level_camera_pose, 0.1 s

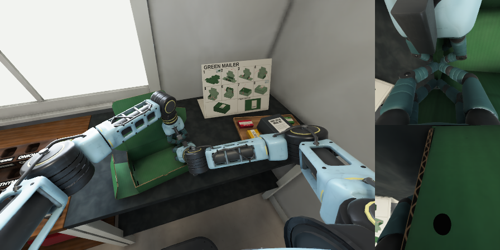R -23 572 381, -24 71 66, -91 7 -40, 3, tips 19 -8 130, 19 11 127, -19 9 127, -19 -9 131. L -41 519 404, 18 98 9, -90 20 -40, 0, tips 19 8 129, 19 -5 130, -19 -8 131, -19 5 130. Base. Head -15 47. Camera 613, 0 73 68, 100 0 0
R494643345476571566409507460003t500500500i500500500m500500500r500500500 L490630351518598509410520460000t500500500i500500500m500500500r500500500 B500500500 E500500

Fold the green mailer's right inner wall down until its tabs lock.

R494646345475573564409506459000t499523486i500477486m500472483r500536474 L490634351517598509410519460000t500499500i500503500m500504498r500495498
